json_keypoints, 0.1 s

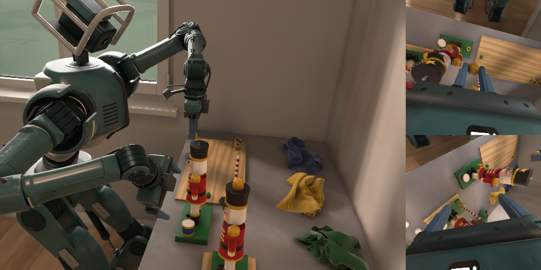R 356 -284 978, 26 63 -73, 10 73 67, 110. L 373 7 1016, 0 0 -100, 1 100 0, 25. Base. Camera 500 -1062 1501, -8 91 -41, 99 11 5
{"right": {"points": [324.8, -359.6, 1065.8, 350.0, -331.3, 934.7, 362.6, -236.0, 1022.2]}, "left": {"points": [372.5, 7.9, 1136.1, 373.3, 30.0, 1016.0, 372.8, -15.1, 1016.2]}, "base": [0.0, 0.0, 0.000]}

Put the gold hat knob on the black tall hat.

{"right": {"points": [324.8, -359.7, 1065.8, 350.0, -331.3, 934.8, 362.6, -236.0, 1022.3]}, "left": {"points": [383.6, -29.7, 1173.5, 384.5, -11.8, 1053.4, 384.1, -48.8, 1053.5]}, "base": [-0.1, 0.1, 0.000]}
